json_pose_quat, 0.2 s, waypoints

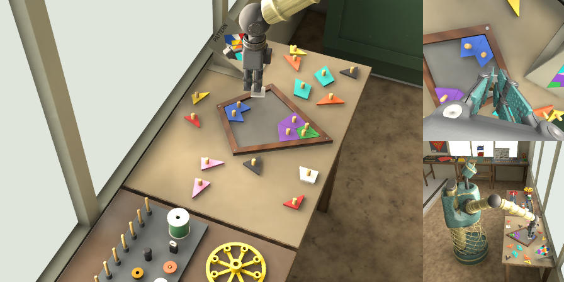R 722 -519 82, -1 -1 -100, 2 -100 1, 11. Base. Camera 522 787 1281, 16 -65 -74, -97 -23 -2
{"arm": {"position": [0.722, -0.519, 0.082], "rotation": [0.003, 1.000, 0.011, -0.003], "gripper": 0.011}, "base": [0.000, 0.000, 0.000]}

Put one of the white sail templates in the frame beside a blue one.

{"arm": {"position": [0.738, -0.457, 0.082], "rotation": [-0.001, 0.996, 0.090, 0.002], "gripper": 0.007}}
